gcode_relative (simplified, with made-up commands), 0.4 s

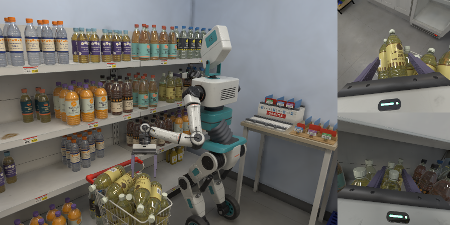R 605 -189 1140, 99 -10 -7, -10 -100 0, 60. L -31 676 735, -48 40 -78, 66 75 -1, 106. Base. Camera -948 1375 1423, 70 -66 -28, -68 -73 3

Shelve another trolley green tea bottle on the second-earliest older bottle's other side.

T2 G91 G1 X-8.4 Y6.6 Z-23.8 A1.4 B4.2 C0.1 S97.8
